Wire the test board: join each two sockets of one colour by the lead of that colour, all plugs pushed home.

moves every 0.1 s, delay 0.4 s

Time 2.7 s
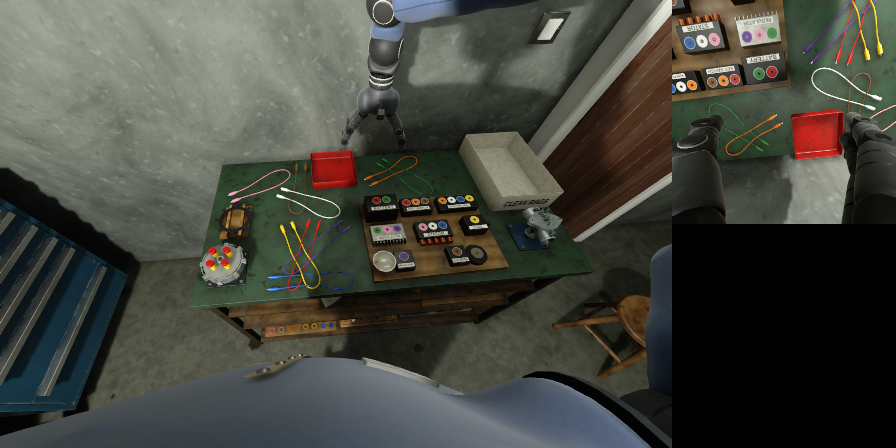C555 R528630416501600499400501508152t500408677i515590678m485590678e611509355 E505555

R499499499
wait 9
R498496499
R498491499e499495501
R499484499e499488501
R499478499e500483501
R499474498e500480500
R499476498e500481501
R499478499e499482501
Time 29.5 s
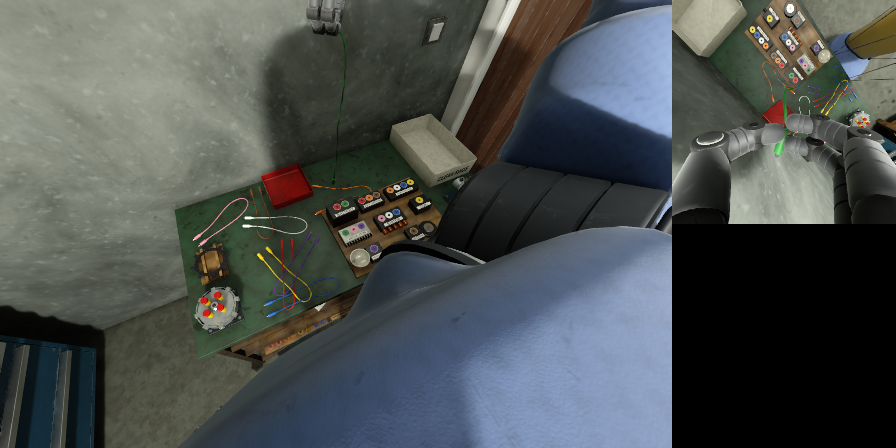C558 R498567418500600500467500405000t500490659i515511658m485511662e599475376 E461558

hold
hold
hold
hold
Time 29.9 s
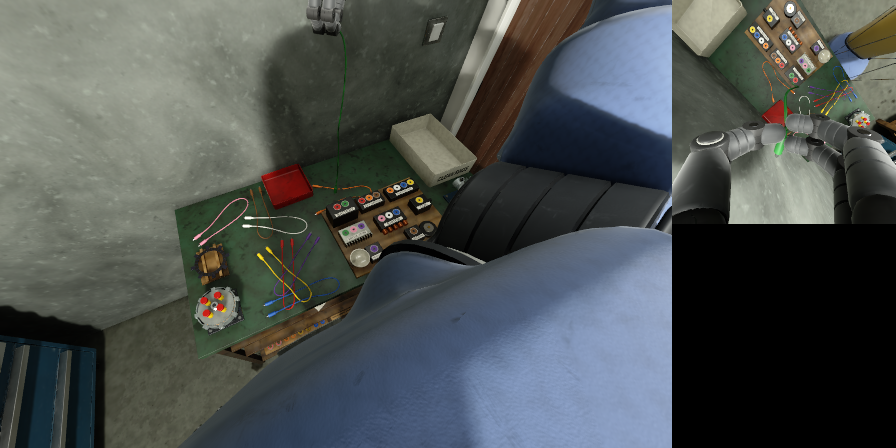C558 R498567418500600500467500405000t500490659i515511658m485511662e599475376 E461558

hold
hold
hold
hold
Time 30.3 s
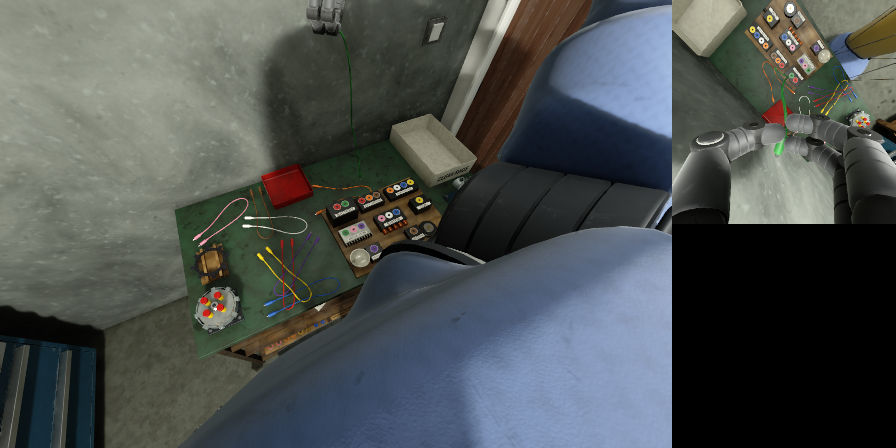C558 R498567418500600500467500405000t500490659i515511658m485511662e599475376 E461558

hold
hold
hold
hold
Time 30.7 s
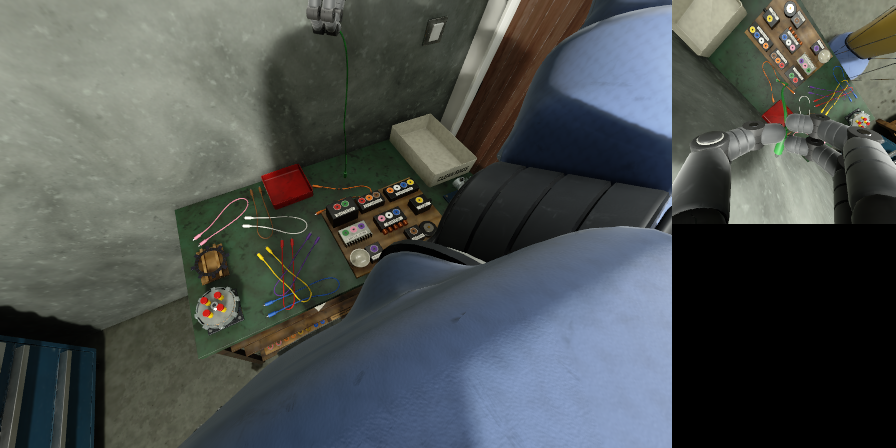C558 R498567418500600500467500405000t500490659i515511658m485511662e599475376 E461558

hold
hold
hold
hold
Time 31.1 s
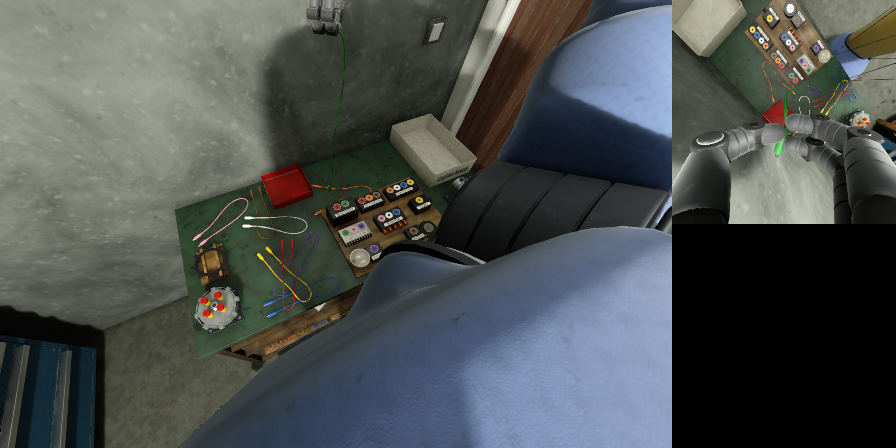C558 R498567418500600500467500405000t500490659i515511658m485511662e599475376 E461558

hold
hold
hold
hold
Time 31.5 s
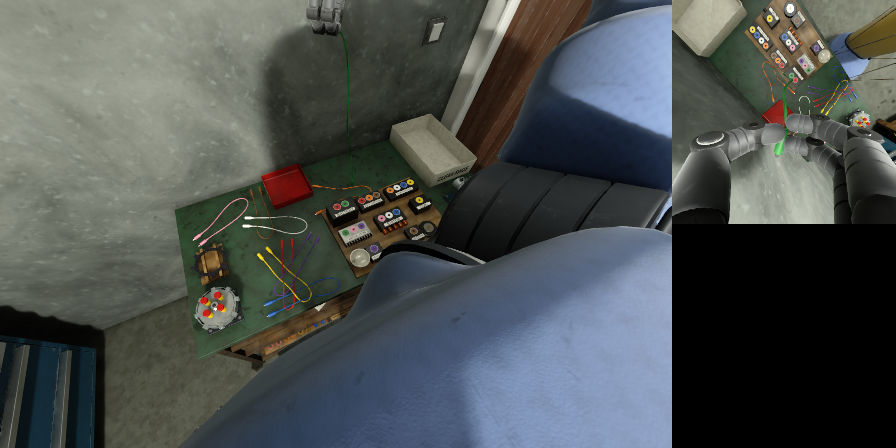C558 R498567418500600500467500405000t500490659i515511658m485511662e599475376 E461558

hold
hold
hold
hold
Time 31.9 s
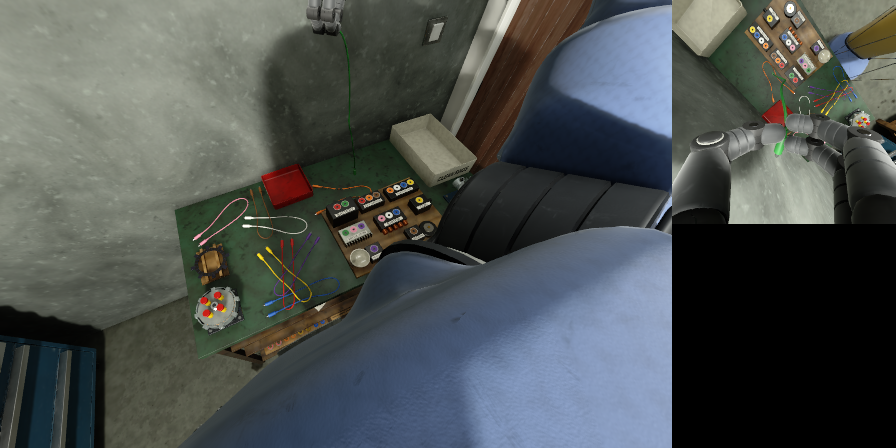C558 R498567418500600500467500405000t500490659i515511658m485511662e599475376 E461558

hold
hold
hold
hold
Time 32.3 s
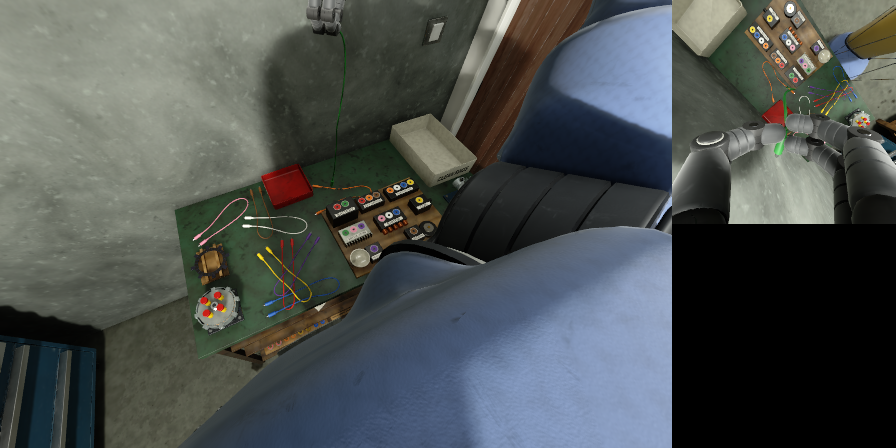C558 R498567418500600500467500405000t500490659i515511658m485511662e599475376 E461558

hold
hold
hold
hold
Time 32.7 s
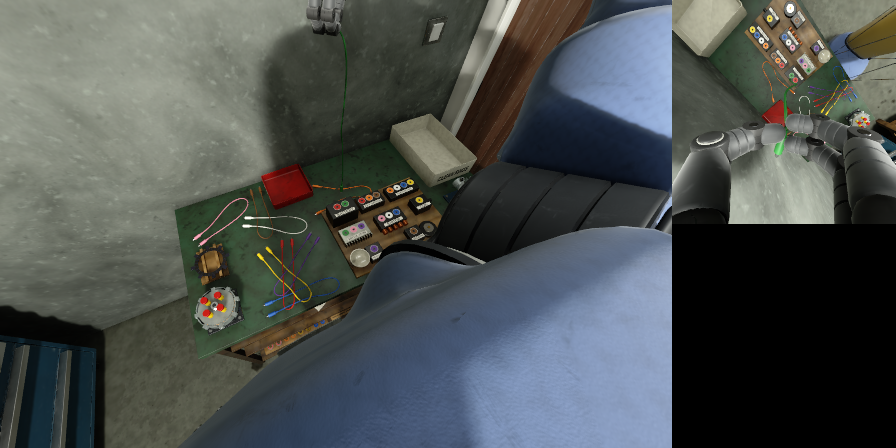C558 R498567418500600500467500405000t500490659i515511658m485511662e599475376 E461558

hold
hold
hold
hold
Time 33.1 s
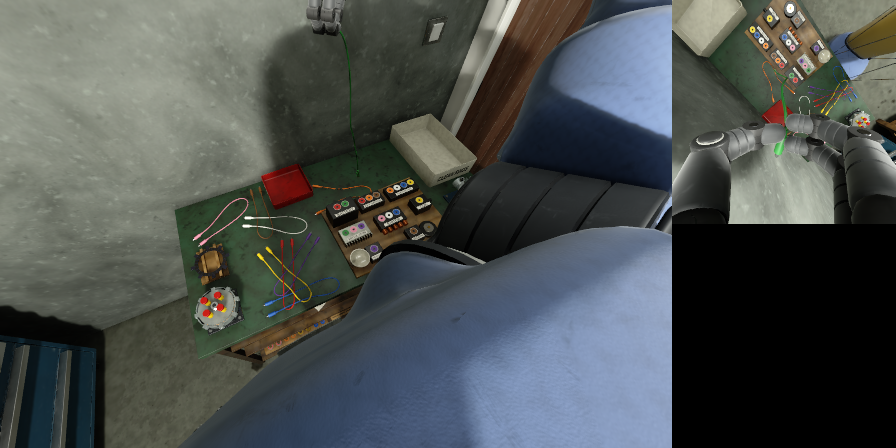C558 R498567418500600500467500405000t500490659i515511658m485511662e599475376 E461558

hold
hold
hold
hold
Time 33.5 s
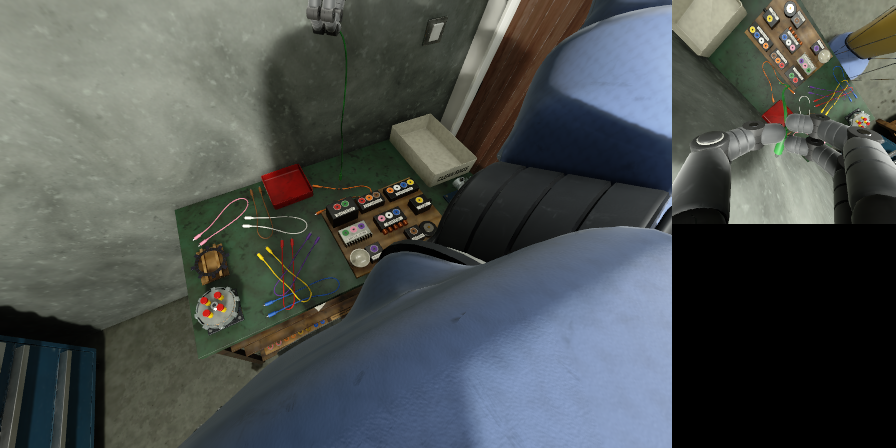C558 R498567418500600500467500405000t500490659i515511658m485511662e599475376 E461558

hold
hold
hold
hold
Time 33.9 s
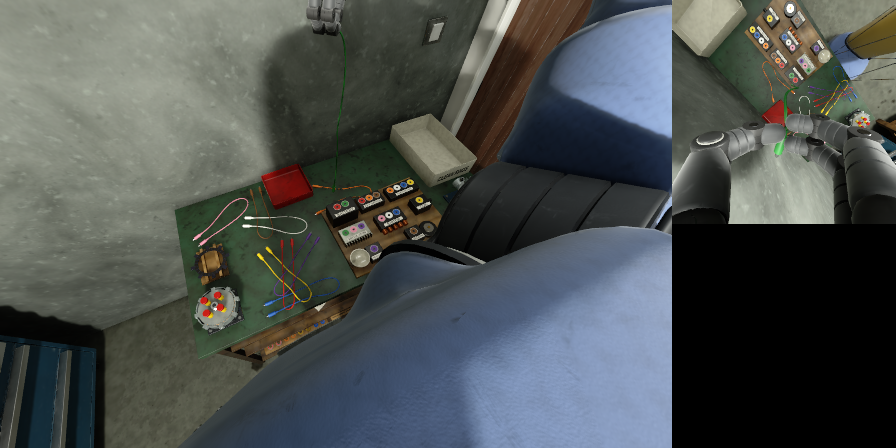C558 R498567418500600500467500405000t500490659i515511658m485511662e599475376 E461558

hold
hold
hold
hold
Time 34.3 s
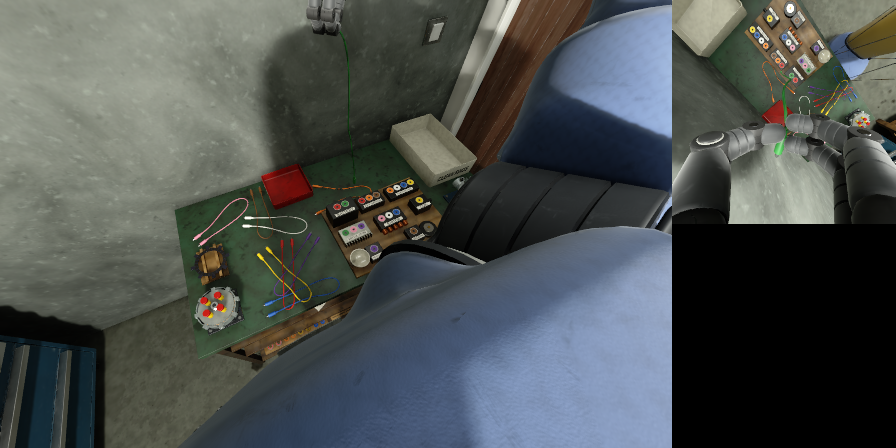C558 R498567418500600500467500405000t500490659i515511658m485511662e599475376 E461558

hold
hold
hold
hold
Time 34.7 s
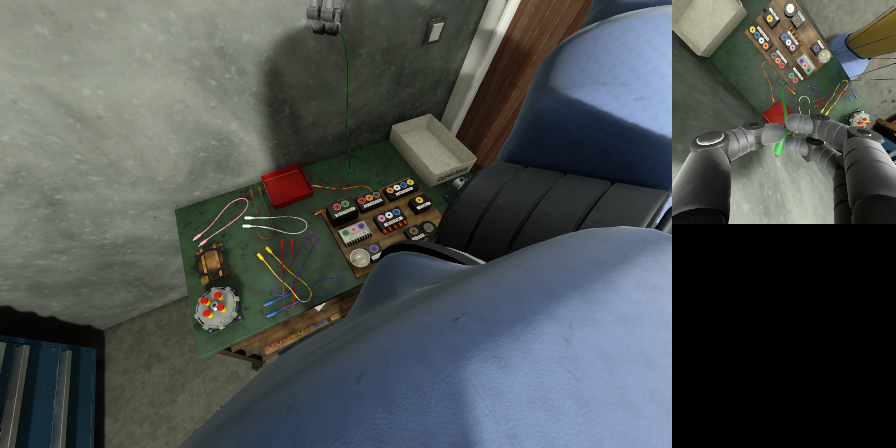C558 R498567418500600500467500405000t500490659i515511658m485511662e599475376 E461558

hold
hold
hold
hold
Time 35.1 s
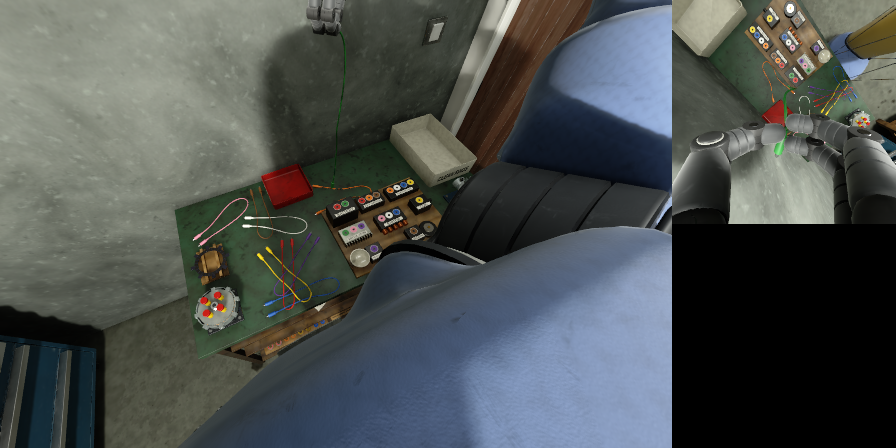C558 R498567418500600500467500405000t500490659i515511658m485511662e599475376 E461558

hold
hold
hold
hold
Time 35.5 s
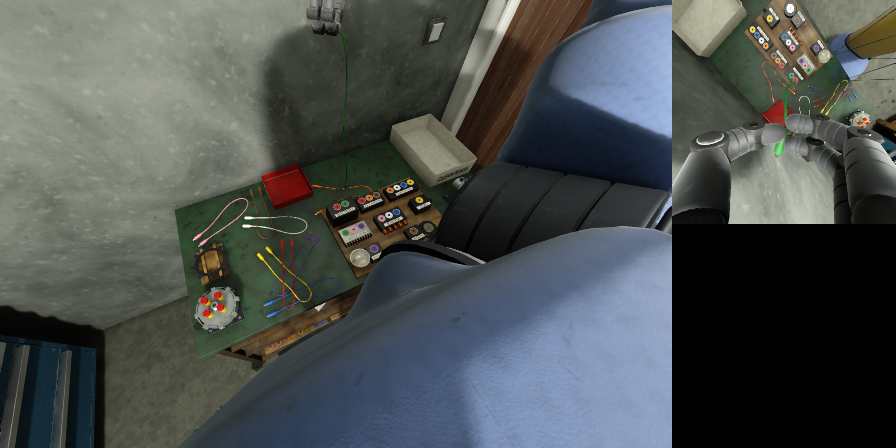C558 R498567418500600500467500405000t500490659i515511658m485511662e599475376 E461558

hold
hold
hold
hold
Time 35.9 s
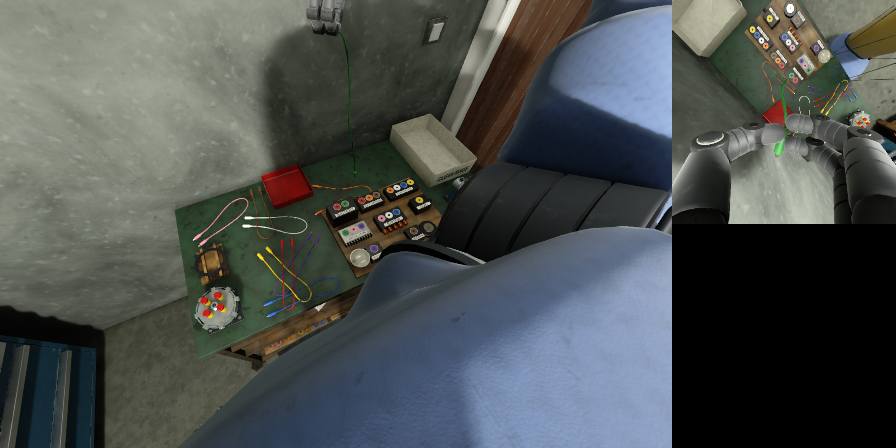C558 R498567418500600500467500405000t500490659i515511658m485511662e599475376 E461558

hold
hold
hold
hold
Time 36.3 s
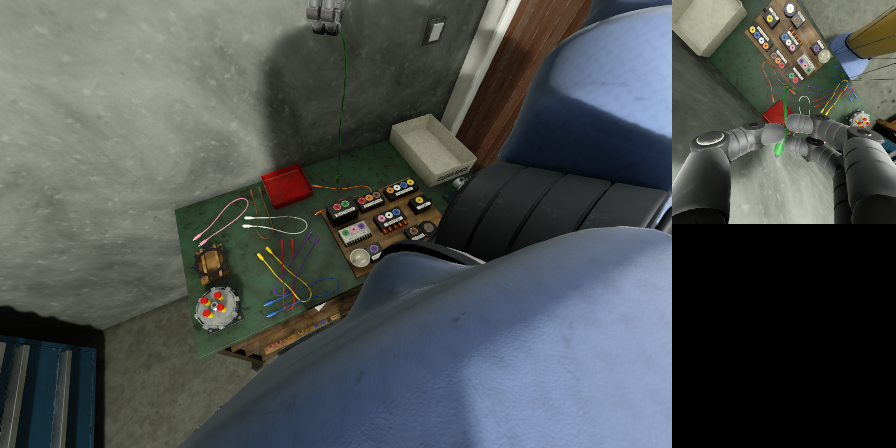C558 R498567418500600500467500405000t500490659i515511658m485511662e599475376 E461558

hold
hold
hold
hold
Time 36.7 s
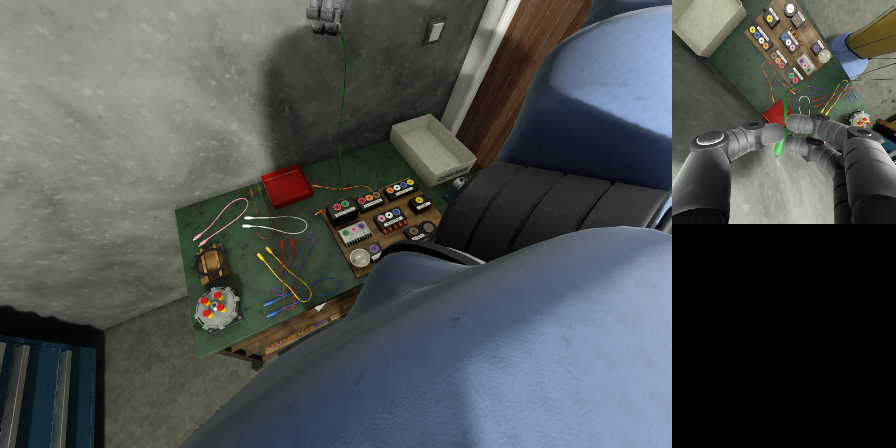C558 R498567418500600500467500405000t500490659i515511658m485511662e599475376 E461558

hold
hold
hold
hold
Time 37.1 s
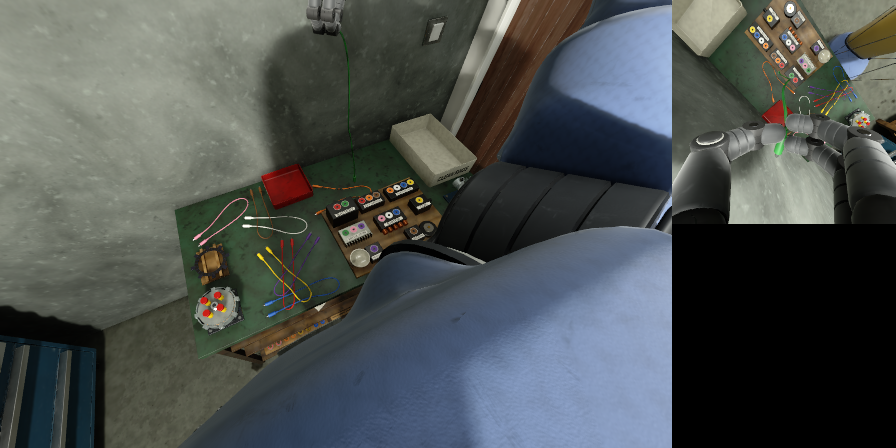C558 R498567418500600500467500405000t500490659i515511658m485511662e599475376 E461558

hold
hold
hold
hold
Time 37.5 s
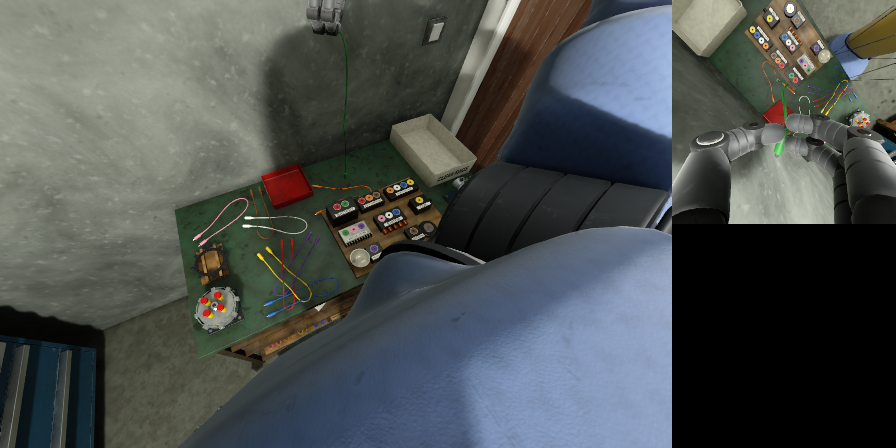C558 R498567418500600500467500405000t500490659i515511658m485511662e599475376 E461558

hold
hold
hold
hold
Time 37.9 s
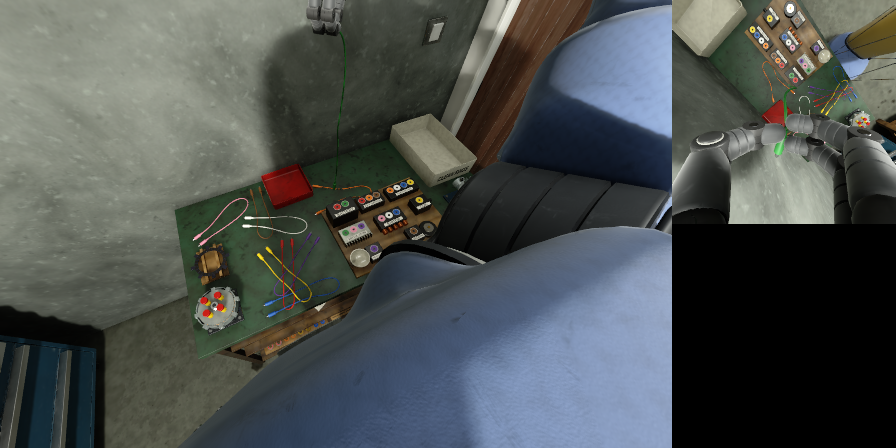C558 R498567418500600500467500405000t500490659i515511658m485511662e599475376 E461558

hold
hold
hold
hold
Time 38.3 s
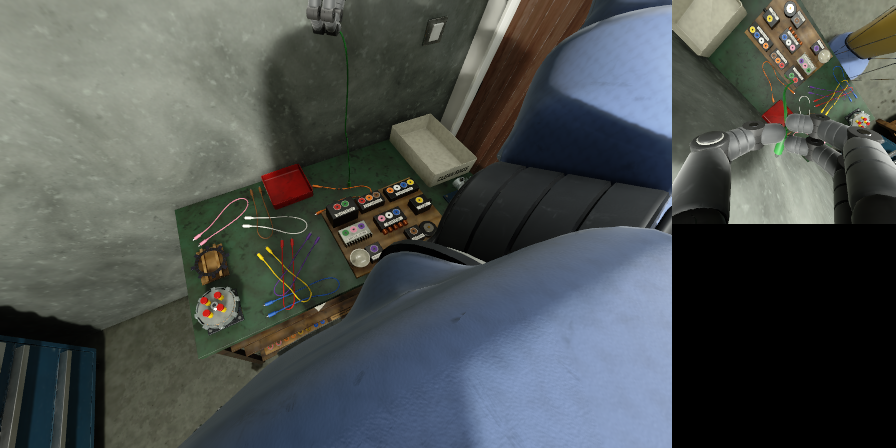C558 R498567418500600500467500405000t500490659i515511658m485511662e599475376 E461558

hold
hold
hold
R501509501500502501500
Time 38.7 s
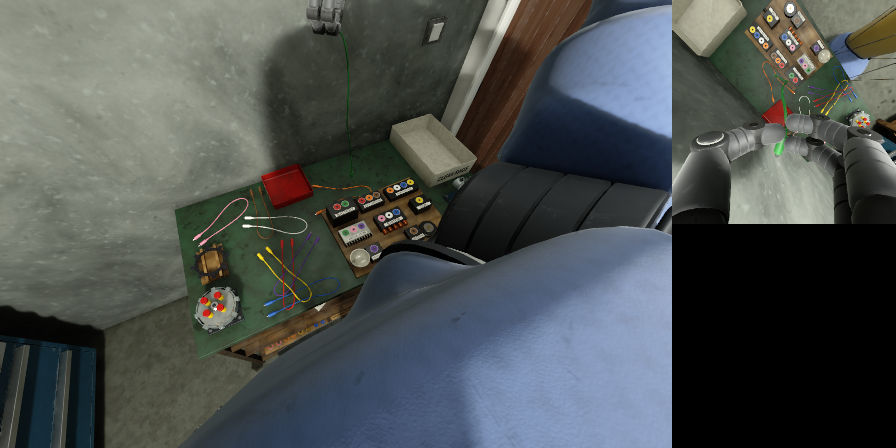C558 R498567418500600500467500405000t500490659i515511658m485511662e599475376 E461558

R504518506500505503500
R509514517499511506500
R514504526499518509500e528529502
R519498532497524511500t500507496e533533499
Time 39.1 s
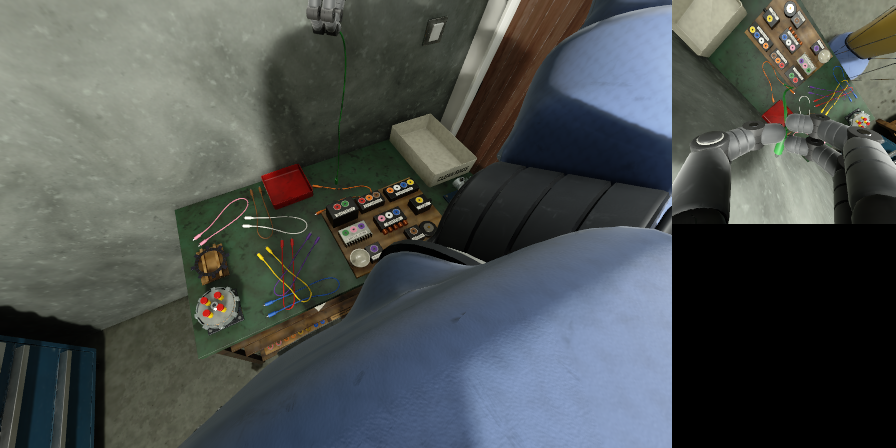C558 R498567418500600500467500405000t500490659i515511658m485511662e599475376 E461558

R522496535496527512500t500508495i500498499m500490495e535545502
R524496537494528513500t500509494i500497498m500489494e534552504
R526498538492528514500t500511493i500495498m500488494
R529500541490530514500t500512492i500495497m500487493
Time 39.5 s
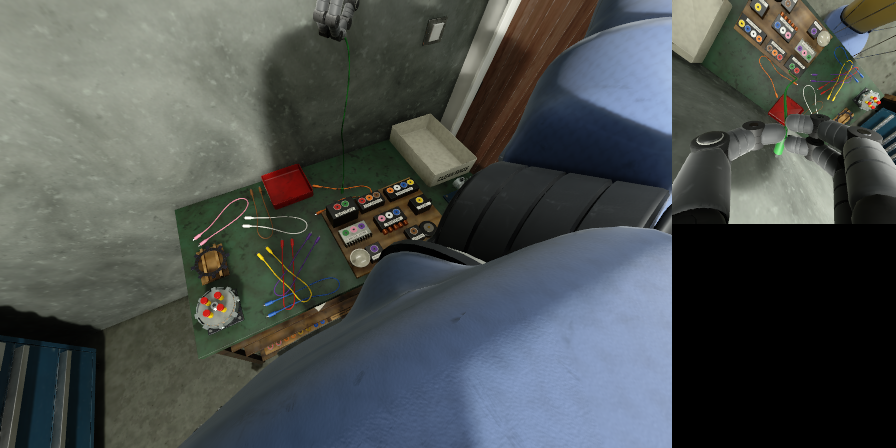C558 R502573426492600499452495412000t500490659i515511658m485511662e607485378 E461558

R535501546488532515500i500495497m500486492e525541496
R539503547485533516500t500512491i500495497e522538495
R539504545482533516500e517534496
R536506541478533516500e512530498
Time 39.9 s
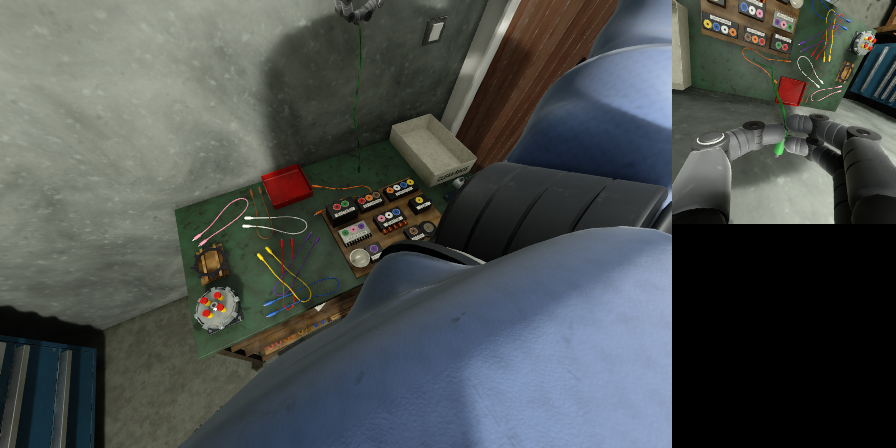C558 R513572446468595496421471446000t500490659i515510658m485511662e621505378 E461558

R532507535476531517500e509527499
R530510532475529516500e506523500
R529512530474527516500e502519502
R525519525473524515500
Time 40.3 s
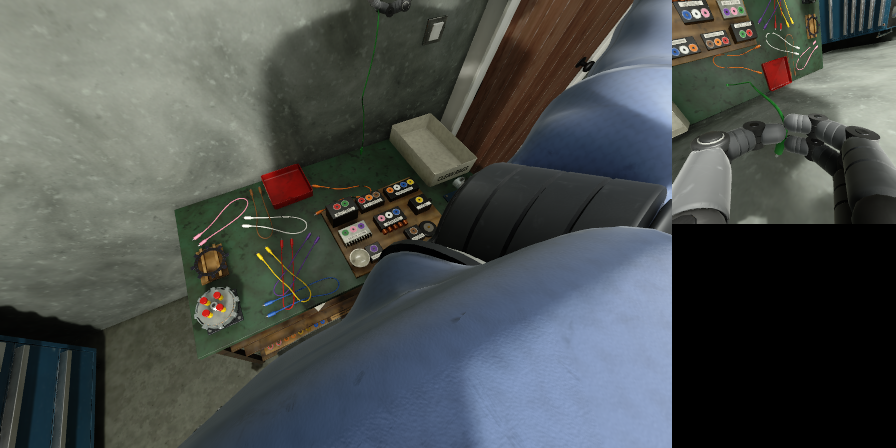C558 R529573467444583495417444501000t500491659i515509658m485511662e631521376 E461558

R522528519473521514500
R518534513475518513500
R515537505478514512500
R512537499479512511500
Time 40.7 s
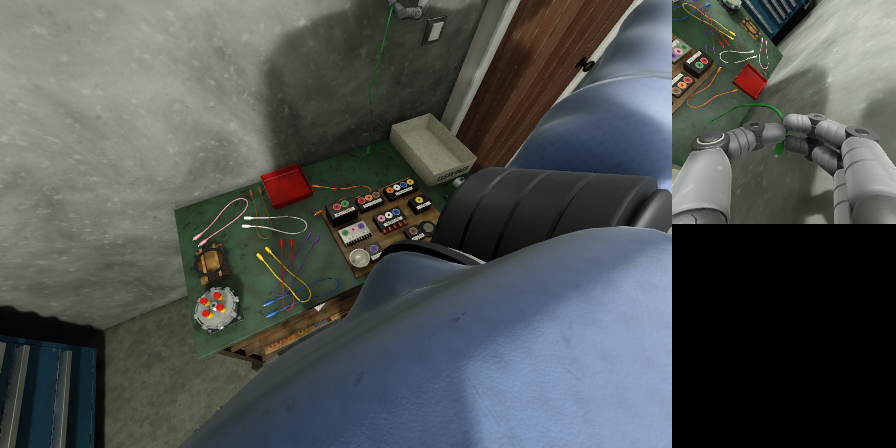C558 R541579482423564494445439557000t500491659i515509658m485511662e634532376 E461558

R510536494480510510500
R509535491481509509500
R507532487482508508500
R505527481482507509500
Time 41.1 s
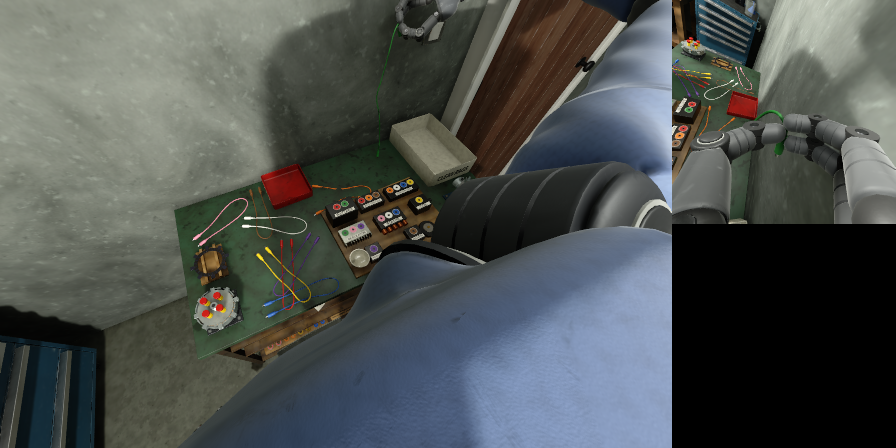C558 R549594488411546493473460588000t500491659i515509658m485511661e636542375 E461558

R502516480485505508500
R500506486492503504500
R498499493t500511492i500497498m500487493
Rt500509494i500499499m500489494
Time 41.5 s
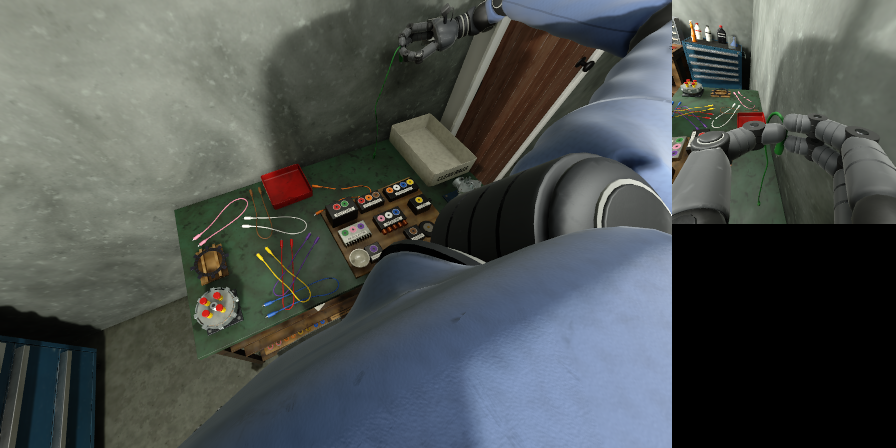C558 R552610485406532493488487598000t500491659i515509658m485511661e642551370 E461558

Rt500506496i500501500m500491496
hold
hold
R493502482
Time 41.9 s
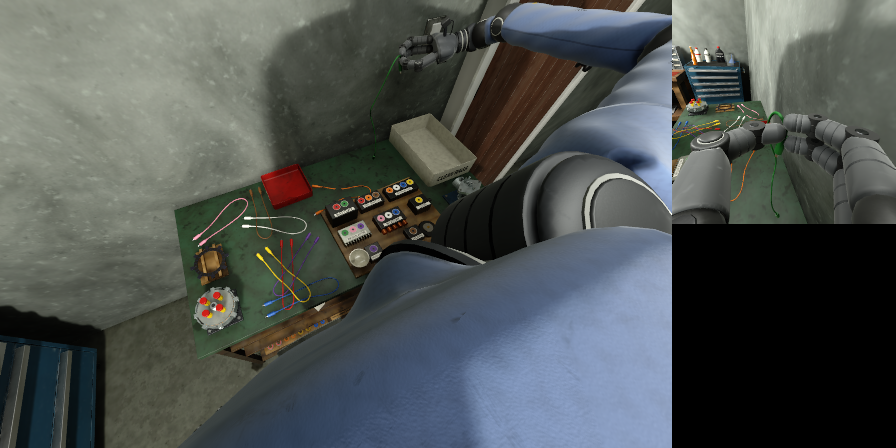C558 R553614482404526493492497600000t500491659i515509658m485511662e646555365 E461558

R484509466
R480514455
R477516449500500499500t500507495i500498499m500490495
R474519446500500498500t500509494m500489495
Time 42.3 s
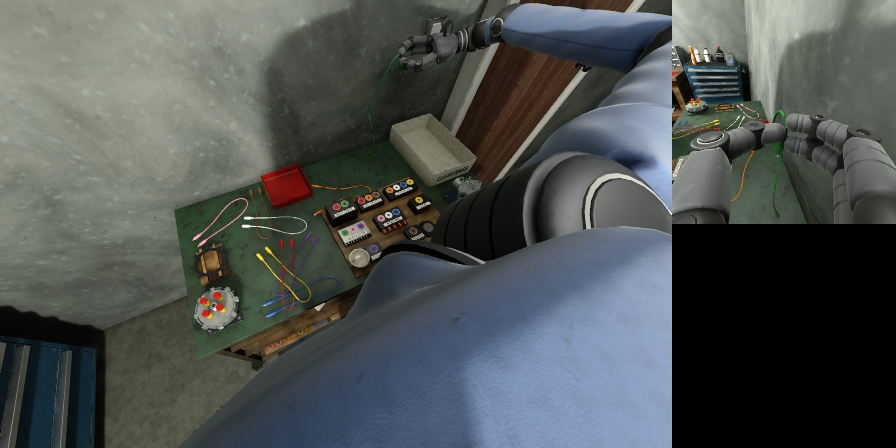C558 R552614481404526494492497600000t500490659i515510658m485511662e646555365 E461558

R473521447500500498500i500497498m500488494
R474523450t500511493i500496498m500487494e511510482
R474526450500499498500t500512492i500495498m500486493e508509485
R474528452e506507489
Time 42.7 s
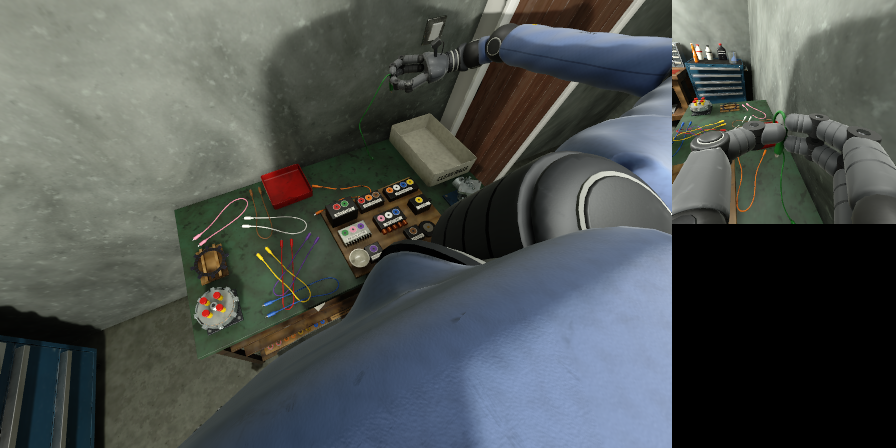C558 R543622461404528494493497600000t500490659i515510658m485511662e655560354 E461558

R473531453500500498500
R474535456t500513491i500496497
R474536458
R474539460e494501510
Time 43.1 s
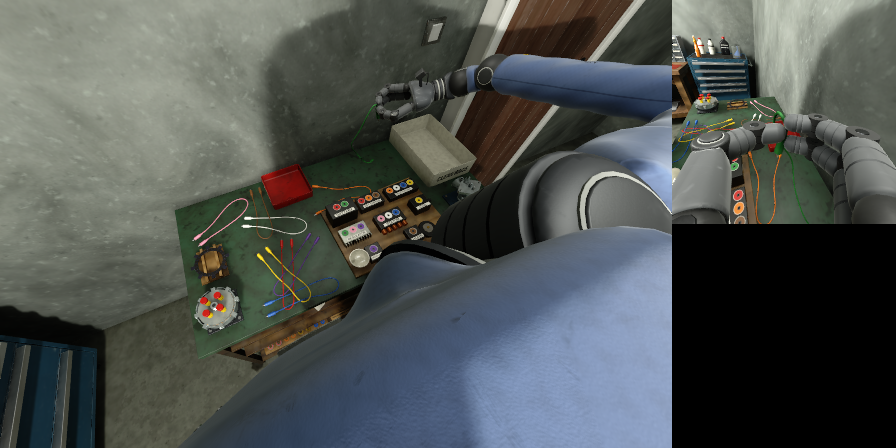C558 R531634440405530494492496600000t500491659i515509658m485511662e661565344 E461558

R476539464
R482533471
R488526478e486490523
R491522482500500501500e482484529
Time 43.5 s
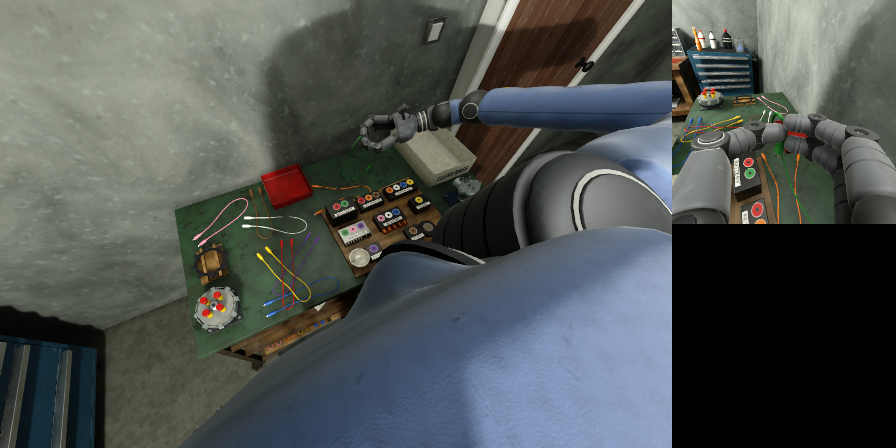C558 R519650421405532494493497600000t500491659i515508658m485511662e662565343 E461558

R491522483t500509494i500498499m500488494e479485532
R493523487500500501500t500506496i500501501m500490496
R495524490500500502500
R497524491500500503500
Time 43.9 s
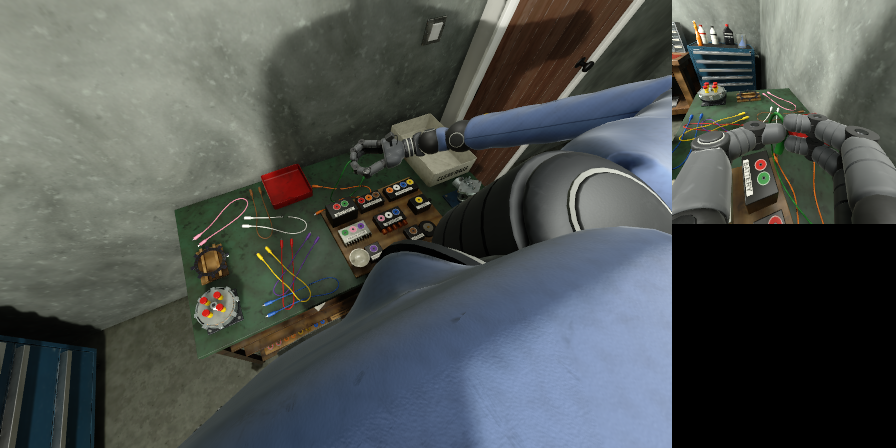C558 R512664410405531494492497600000t500491659i515508658m485511662e657563350 E461558

R497524491500500503500
R497528492500500502500t500507495i500499499m500490495
R498536494m500491495
R499536496
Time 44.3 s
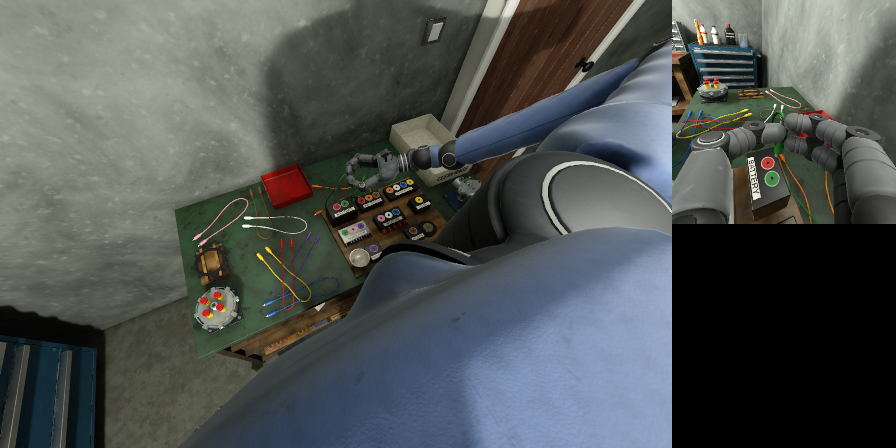C558 R509675405404529493492497600000t500490660i515510659m485511662e648559364 E461558

R499527497m500490495e478523515
R500515498e492517504
R501505498e496508502
hold
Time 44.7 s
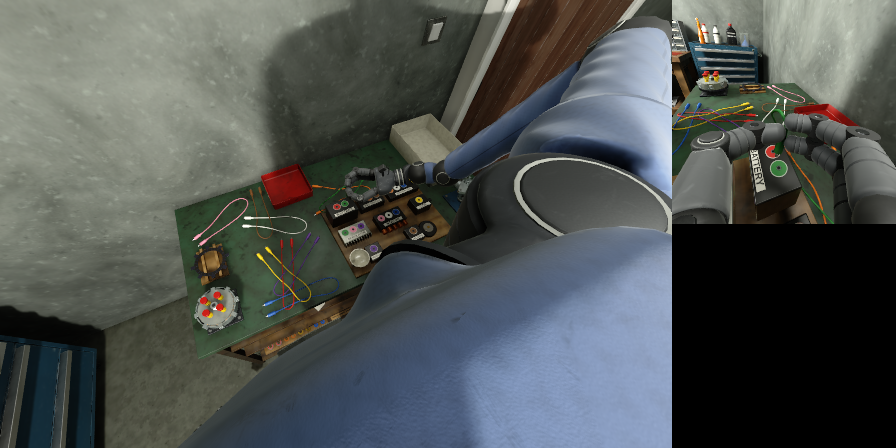C558 R508690402404526493492497600000t500490660i515510659m485511662e633562378 E461558

R500498499
hold
hold
hold
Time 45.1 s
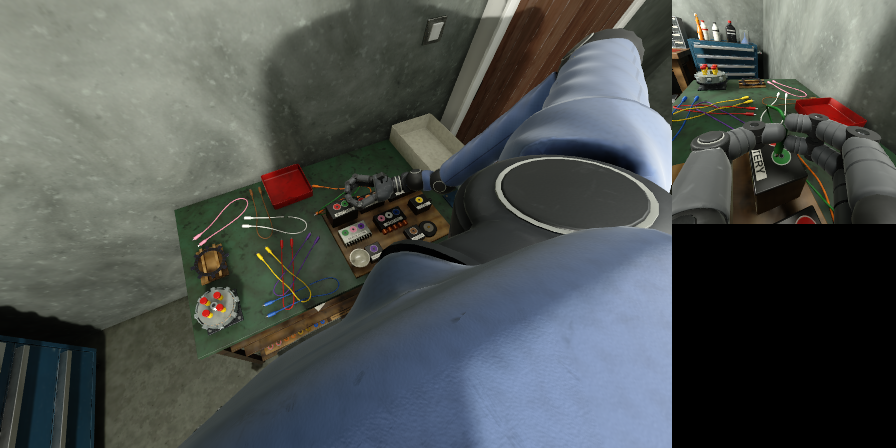C558 R508696402404526493492497600000t500490660i515510658m485511662e628568382 E461558

hold
hold
hold
R500498499
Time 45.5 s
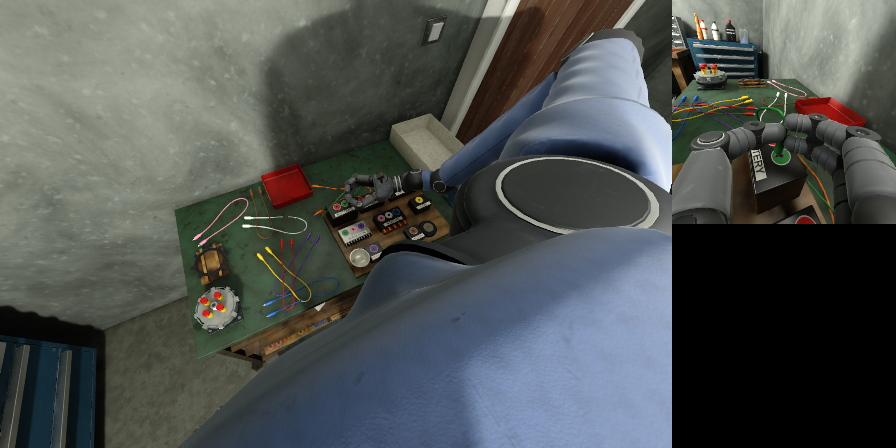C558 R508696402404526493492497600000t500490660i515510658m485511662e628568382 E461558

R501498500
hold
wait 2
R497498499504499500500
R495498498507498501500
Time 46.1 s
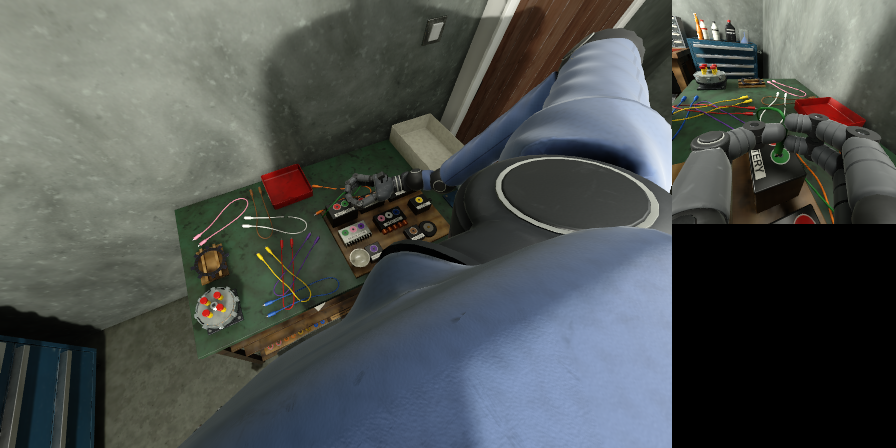C558 R509696403404526493492497600000t500490660i515510658m485511662e628568382 E461558

R494498498508498501500e499505500
R495499498507498500500e501506498
R497499498504499500500
R499498499502500500500
hold
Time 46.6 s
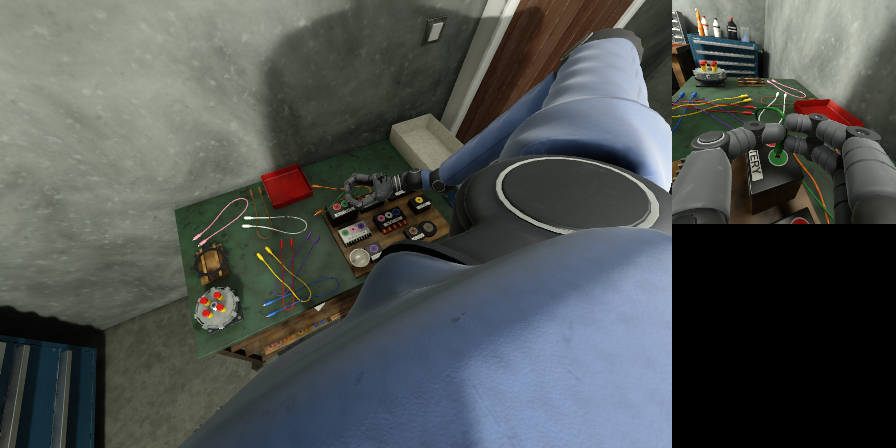C558 R507696402404526493491492599000t500490660i515510658m485511662e627568382 E461558

hold
R499498498
hold
hold
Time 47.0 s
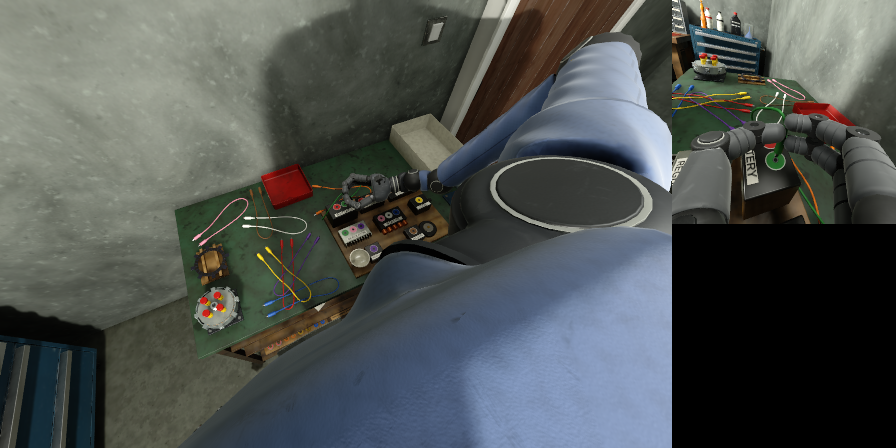C558 R506696402404526493489485598000t500490660i515510658m485511662e628569382 E461558

hold
R500502499499500500500
R499505500498500500500
R498505499e497509501
R498505498e499510499
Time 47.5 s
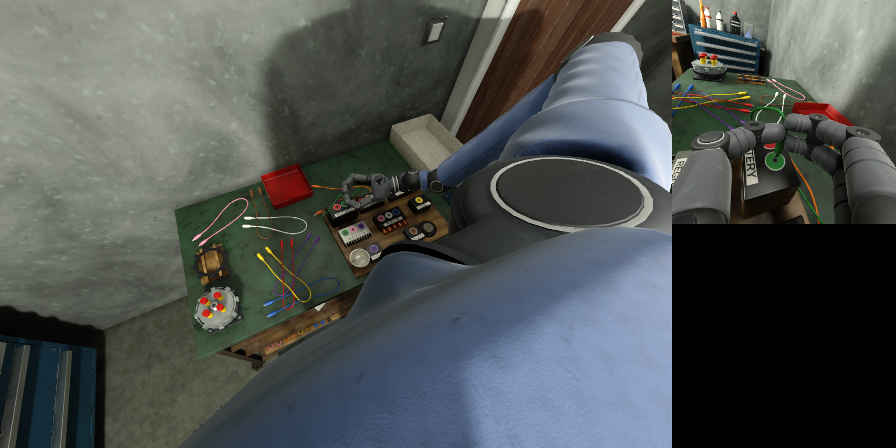C558 R506696402404526494489485598000t500490660i515510658m485511662e628569381 E461558

R499503498e498508500
R499501499e498507500
R499501499e500505499
Re500505499
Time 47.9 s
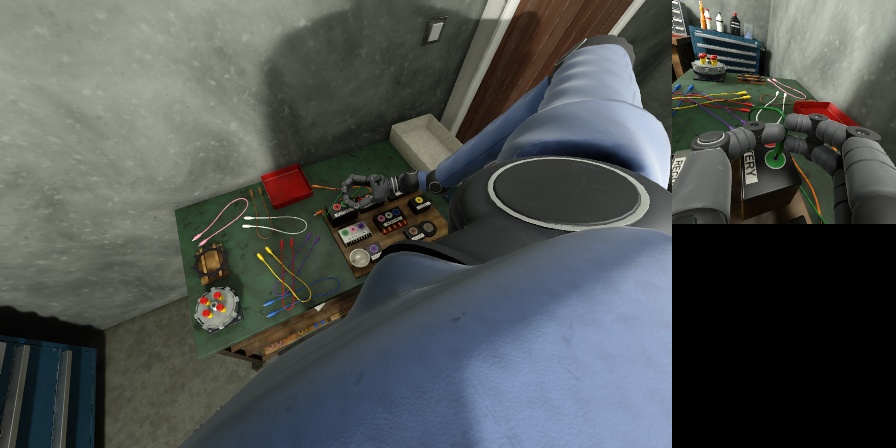C558 R505698402404526493489487599000t500490660i515510658m485511662e627571382 E461558

R501500498
R503501497t500509494i500498499m500489495e502506497
R505501497t500510493i500497498m500488494e504504496
R506500497t500511493i500496498m500487493e503503497
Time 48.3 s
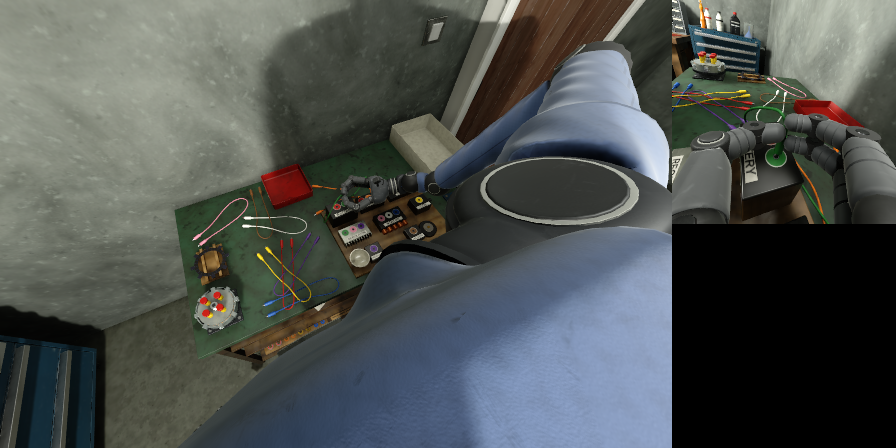C558 R505700403404526493489487599000t500490660i515510658m485511662e627573381 E461558

Rt500512492i500496498m500486493
Rt500513491i500495498m500485492
hold
hold
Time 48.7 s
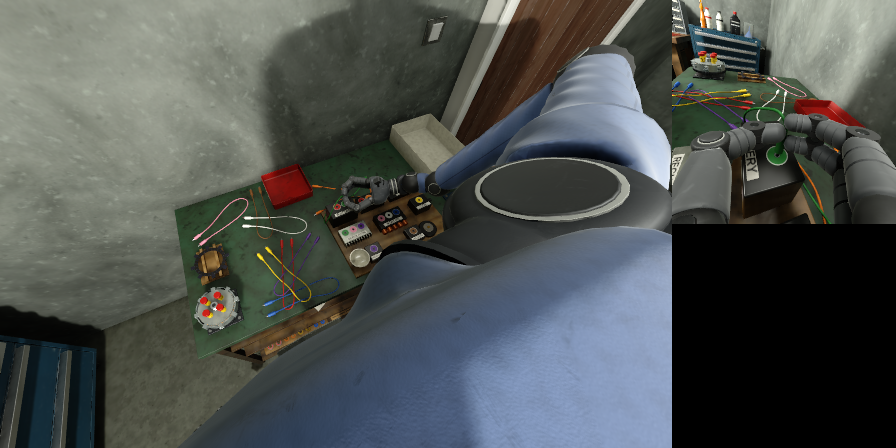C558 R506700402404526493489486598000t500491660i515509658m485511662e629574380 E461558

R503500498502501504500t500518486i500492495m500480488
R504500497504501508500t500521484i500490494m500478487
R503502497503500506500
R502504498i500490494m500477486
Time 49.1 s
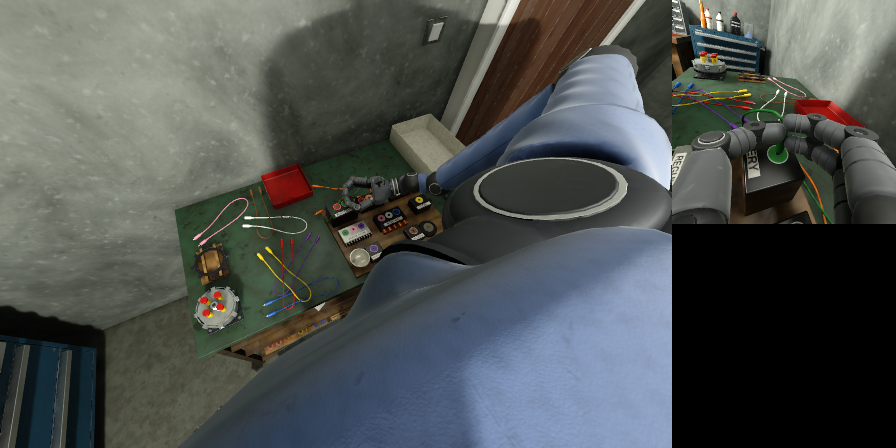C558 R506700402404525493489486599000t500491660i515508657m485511662e629574380 E461558

R502506498e499510498
R502507499e500511497
R503509499
R502509499
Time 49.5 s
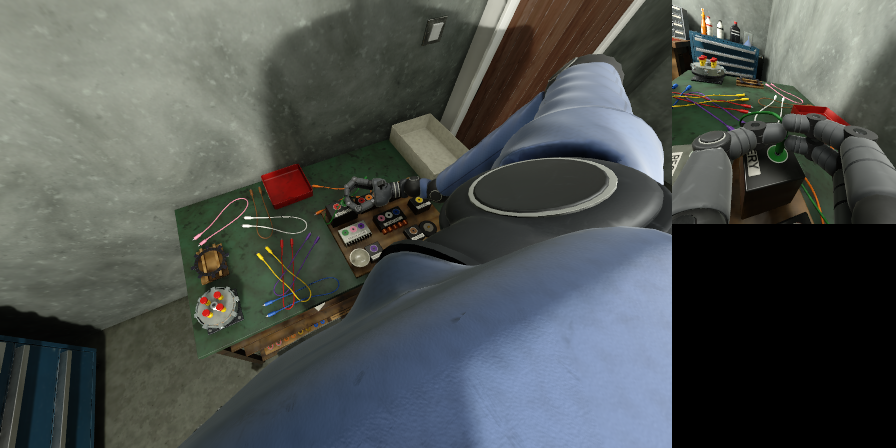C558 R507700402402518494491482598000t500492660i515507657m485511663e627579381 E461558

R502508499
hold
hold
R501504499
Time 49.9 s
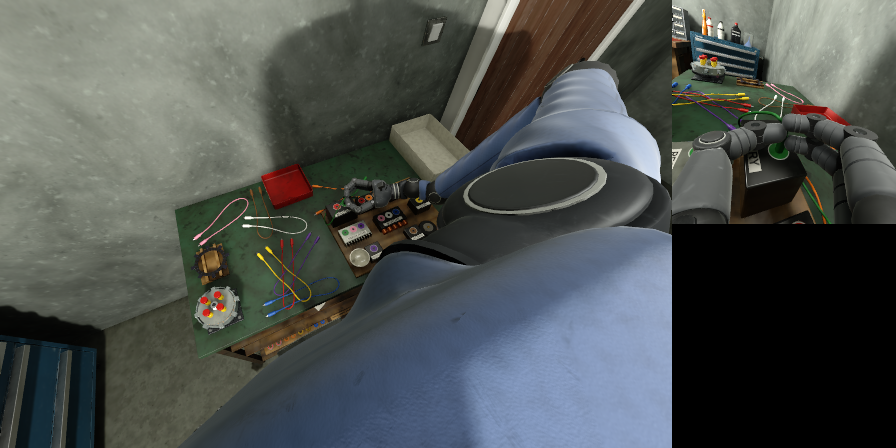C558 R507702403402517494491482598000t500492660i515507657m485512662e627581380 E461558

R500500499m500479487
Rt500513489i500495497m500484490
Rt500498496i500505500m500498495
Rt500488498i500512502m500507497
